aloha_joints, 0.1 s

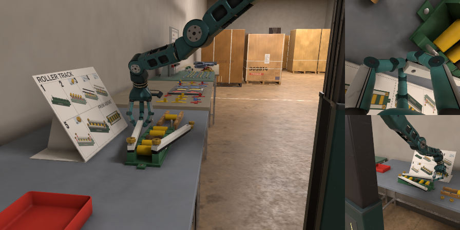R joints 9 44 29 -28 -64 -106, 584 -95 45, -7 20 -98, -29 93 21, 10, tips 0 -2 143, 16 9 152, -17 10 152. Torso joints 828. Base. Camera 144 941 349, 28 -93 -23, -96 -28 0
[0.151, 0.773, 0.513, -0.485, -1.114, -1.849, 0.07, 0.000, -0.002, 0.143, 0.016, 0.009, 0.152, -0.017, 0.010, 0.152, 0.828, 0.000, 0.000, 0.000]

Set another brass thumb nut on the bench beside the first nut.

[0.151, 0.770, 0.520, -0.484, -1.117, -1.852, 0.09, 0.000, -0.005, 0.143, 0.017, 0.010, 0.151, -0.018, 0.011, 0.151, 0.828, 0.000, 0.000, 0.000]
